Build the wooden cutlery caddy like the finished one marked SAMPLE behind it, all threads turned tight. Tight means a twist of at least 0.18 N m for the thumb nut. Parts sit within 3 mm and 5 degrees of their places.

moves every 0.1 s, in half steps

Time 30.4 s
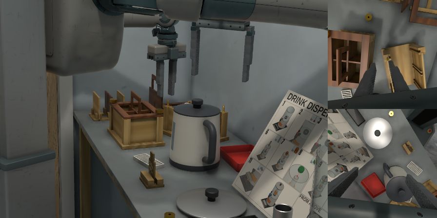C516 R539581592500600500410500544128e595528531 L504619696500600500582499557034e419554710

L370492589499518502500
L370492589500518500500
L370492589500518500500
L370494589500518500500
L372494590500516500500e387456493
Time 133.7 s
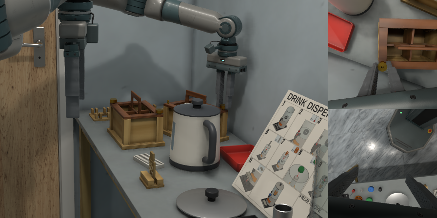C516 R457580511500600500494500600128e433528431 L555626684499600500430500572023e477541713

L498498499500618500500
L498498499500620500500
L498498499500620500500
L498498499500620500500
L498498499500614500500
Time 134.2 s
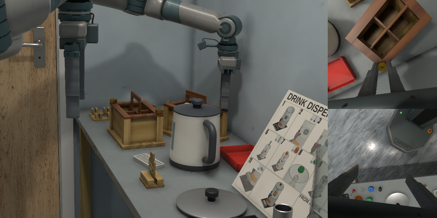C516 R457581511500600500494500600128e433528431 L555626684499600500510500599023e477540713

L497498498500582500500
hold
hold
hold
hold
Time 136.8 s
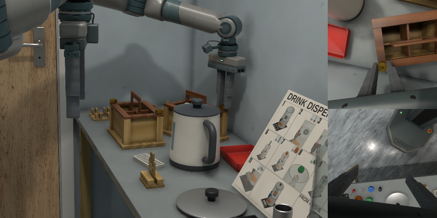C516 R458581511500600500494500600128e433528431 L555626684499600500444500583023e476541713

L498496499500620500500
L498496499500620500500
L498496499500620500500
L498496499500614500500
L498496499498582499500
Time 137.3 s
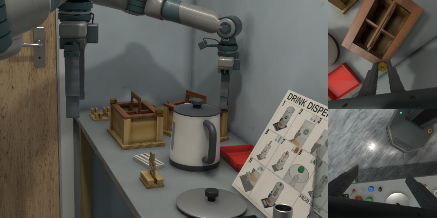C516 R458580511500600500494500600128e433528431 L555626684500600501527500596023e477540713

hold
hold
hold
L498496499500500500500
hold
L497496498500492500514
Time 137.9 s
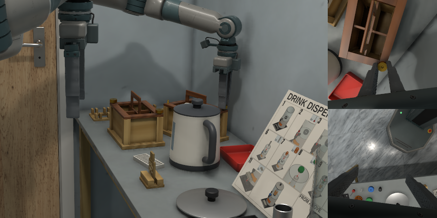C516 R458580511500600500494500600128e433528431 L555626684500600500545500589023e477540713

L497496498500474500500
L496496499500446500500
L497498500500416500500e506500495
L497498500500396500500
L498498499500384500500
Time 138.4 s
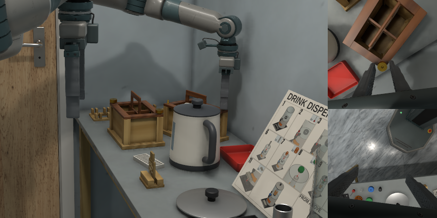C516 R458580511500600500494500600128e433528431 L555626684500600500504500600037e477540713

L497498498500382500500
L497498498500380500500
L497498498500380500500
L498496499500380500500e502500497
L498496499500400500500
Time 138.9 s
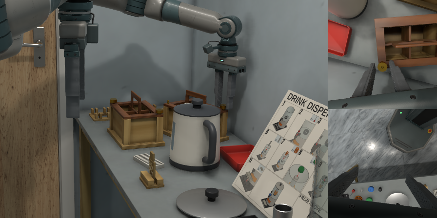C516 R458581511500600500494500600128e433528431 L555626684499600500432500573037e476541713

L498496499500438500500
hold
hold
hold
hold
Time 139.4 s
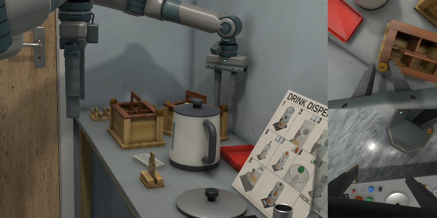C516 R458580511500600500494500600128e433528431 L555626684499600500411500545037e477541713

L496498499501518498463
L496496499501538498500
L498496499500570500500
L498496499500596500500
L498496499500612500500
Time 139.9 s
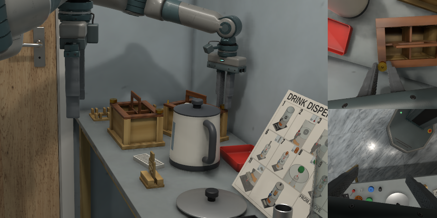C516 R458581511500600500494500600128e433528431 L555626684500600500437500577023e476541713

L498496499500618500500
L498496499500620500500e505494496
L498496499500620500500
L498496499500620500500
L498496499500614500500
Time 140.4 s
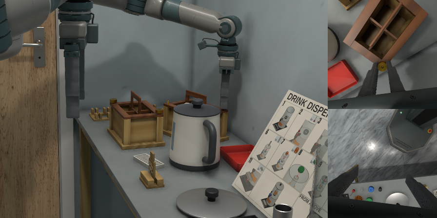C516 R458580511500600500494500600128e433528431 L555626684500600500519500598023e477540713

L498496499500582500500
hold
hold
hold
hold
L497496498500484500514
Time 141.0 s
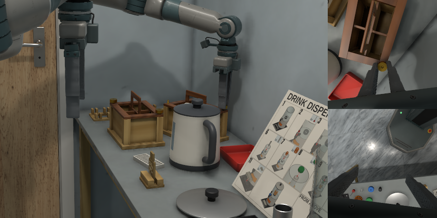C516 R458580511500600500494500600128e433528431 L555626684500600501545500590023e477540713

L497496498500462500500
L496498499500430500500
L497498500500404500500e503502495
L498498499500388500500
L498496499500382500500
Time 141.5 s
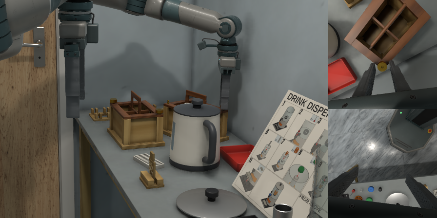C516 R458580511500600500494500600128e433528431 L555626684500600500496500600037e477540713

L497498498500380500500
L497498498500380500500
L497498498500380500500e502502497
L498496499498388499500
L497496500501420498500
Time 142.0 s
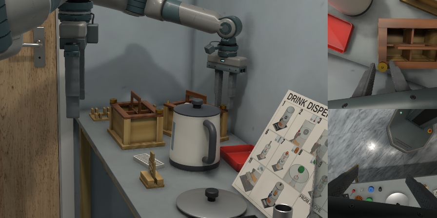C516 R458581511500600500494500600128e433528431 L555626684499600500421500561037e477541713

L498496499500458500500
L497496498500486500500
hold
hold
hold
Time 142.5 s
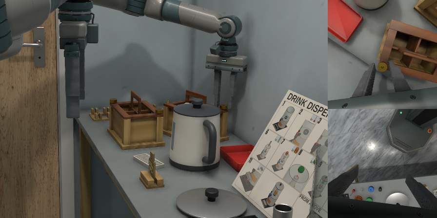C516 R458581511500600500494500600128e433528431 L555626684499600500411500545037e476541713

L497498500500518500463
L498498499500538500500
L498498499500570500500
L498496499501594498500
L498496499501612498500
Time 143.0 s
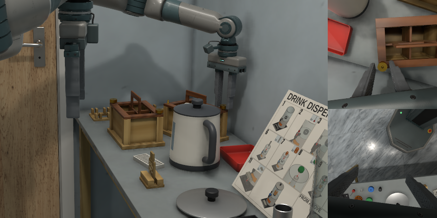C516 R458581511500600500494500600128e433528431 L555626684500600500437500577037e476541713

L497496500500618500500e505494496
L497496498500620500500
L497496498500620500500
L497496498500620500500
L498496499500614500500
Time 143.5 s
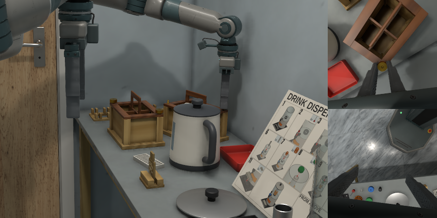C516 R458581511500600500494500600128e433528431 L555626684500600500519500598024e477540713

L498496499500582500500
hold
hold
hold
hold
L497496498500484500513
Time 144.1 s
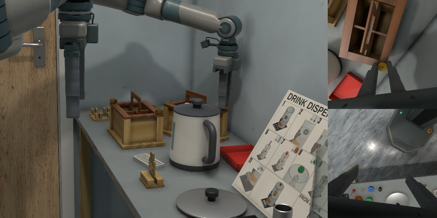C516 R458580511500600500494500600128e433528431 L555626684500600500545500589024e477540713

L497496498500462500500
L497496498500430500500e505496496
L497498500500404500500
L497498500500388500500
L497498500500382500500
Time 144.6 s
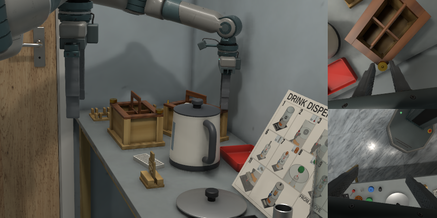C516 R458581511500600500494500600128e433528431 L555626684500600500496500600037e477540713

L496498499500380500500
L498496499500380500500
L498496499500380500500
L498498499500386500500
L497498498500418500500
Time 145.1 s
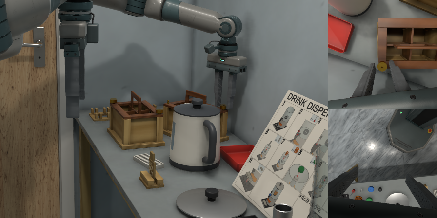C516 R458580511500600500494500600128e433528431 L555626684499600500421500561037e476541713

hold
hold
hold
hold
L498496499501518498463e505496496
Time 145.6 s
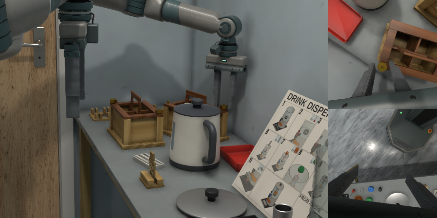C516 R458581511500600500494500600128e433528431 L555626684499600500411500545037e476542713

L498496499501538498500
L498496499500570500500
L498496499500596500500
L498496499500612500500
L498496499500618500500e506498495
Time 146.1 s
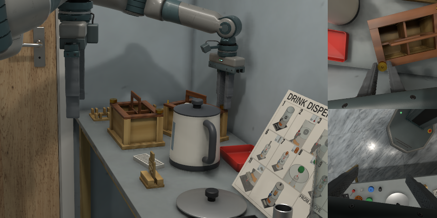C516 R458581511500600500494500600128e433528431 L555626684500600500451500587024e476541713

L498496499500620500500
L498496499500620500500
L498496499500620500500
L498496499501614498500
L498496499501582498500e504494498
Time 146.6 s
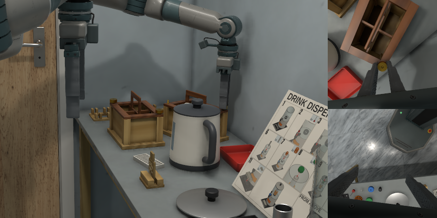C516 R458580511500600500494500600128e433528431 L555626684499600500534500594024e477541713

hold
L498496499500514500500
hold
hold
hold
L498496499500482500513
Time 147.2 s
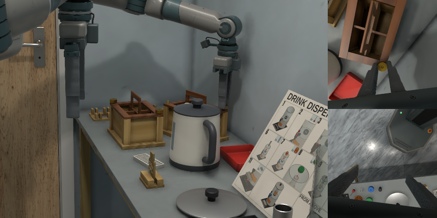C516 R458580511500600500494500600128e433528431 L555626684499600500545500589024e477540713

L498496499500462500500
L498496499500430500500
L496498499500404500500
L496498499501388498500
L496498499501382498500
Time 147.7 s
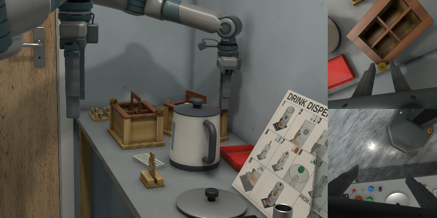C516 R458581511500600500494500600128e433528431 L555626684500600500488500599037e477540713

L497496498500380500500e502502497
L497498498500380500500
L498496499500380500500
L498498499500386500500
L498498499500418500500
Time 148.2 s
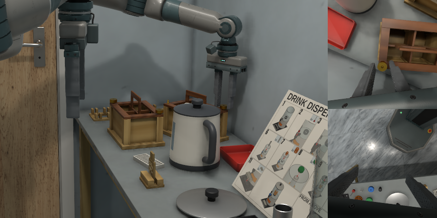C516 R458581511500600500494500600128e433528431 L555626684499600500416499555037e477541713

hold
hold
hold
hold
L497496498500518500463
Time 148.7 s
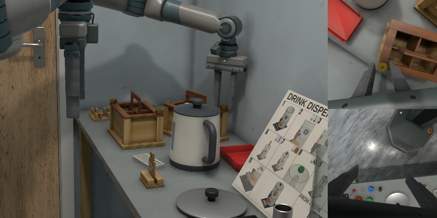C516 R458580511500600500494500600128e433528431 L555626684499600500411499545037e477541713

L497496498500538500500
L497496498500570500500
L497496500498594499500e504494498
L497496500498612499500
L497496500500618500500
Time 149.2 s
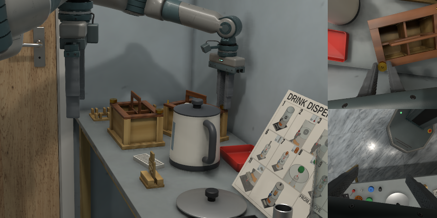C516 R458580511500600500494500600128e433528431 L555626684499600500451500587023e477541713

L498496499501620498500
L498496499501620498500
L498496499501620498500
L498496499500614500500e505494496
L498496499500582500500
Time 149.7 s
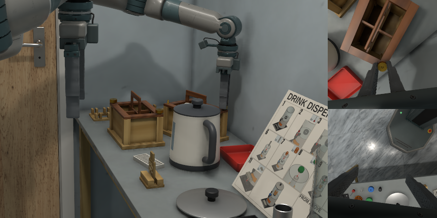C516 R458581511500600500494500600128e433528431 L555626684500600500534500594023e477540713

hold
hold
hold
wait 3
L498496499500484500514
L498496499500462500500
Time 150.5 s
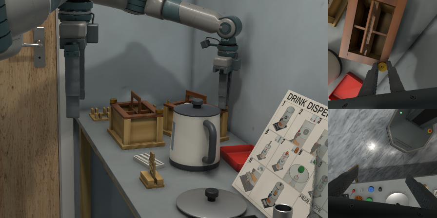C516 R458580511500600500494500600128e433528431 L555626684499600500543500590032e477540713

L497496498500430500500
L497498498501404498500
L497498498501388498500
L497496500500382500500
L497496500500380500500e503504495
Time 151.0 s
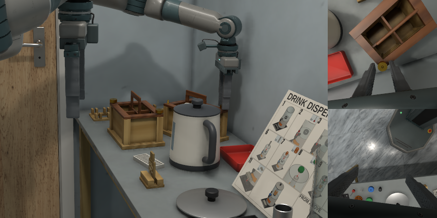C516 R458581511500600500494500600128e433528431 L555626684500600500479500598037e477541713

L498498499500380500500
L497498498500380500500
L497498498500386500500
L497496498500420500500
L498496499500458500500
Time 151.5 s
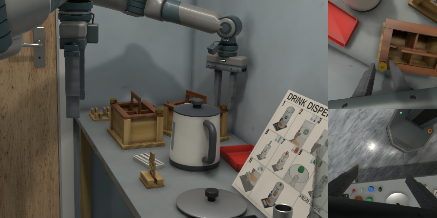C516 R458581511500600500494500600128e433528431 L555626684499600500414500550037e476541713

hold
hold
hold
L497498498501518498463e504494498
L497498498501538498500
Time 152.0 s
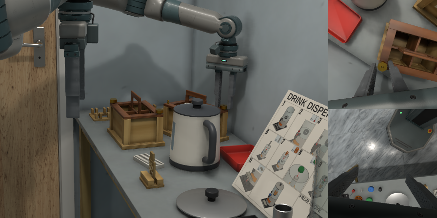C516 R458581511500600500494500600128e433528431 L555626684499600500412500547032e476541713

L498496499500570500500
L498496499500596500500
L498496499500612500500
L498496499500618500500
L498496499500620500500
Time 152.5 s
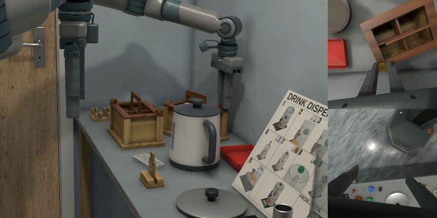C516 R458580511500600500494500600128e433528431 L555626684499600500467500594023e477541713

L498496499500620500500e505494496
L498496499500620500500
L498496499500614500500
L498496499500582500500
hold
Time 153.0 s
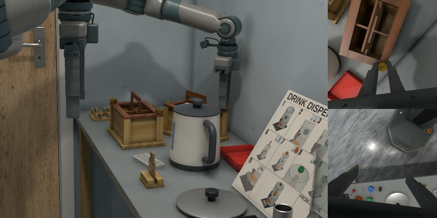C516 R458580511500600500494500600128e433528431 L555626684500600501543499590023e477540713

hold
hold
hold
L497496498498482499514
L497496498498462499500
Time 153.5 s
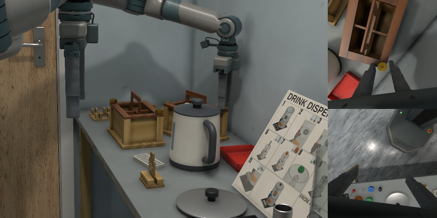C516 R458580511500600500494500600128e433528431 L555626684500600501543499590037e477540713

L496496499500430500500
L497496500500406500500
L498498499500388500500
L498498499500382500500e507504493
L497498498500380500500
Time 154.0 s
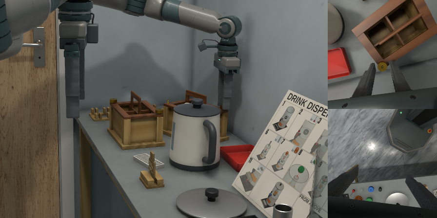C516 R458581511500600500494500600128e433528431 L555626684500600500470500596037e476541713

L497496498500380500500
L497496498500380500500
L496498499500386500500
L498498499498418499500e505500496
hold
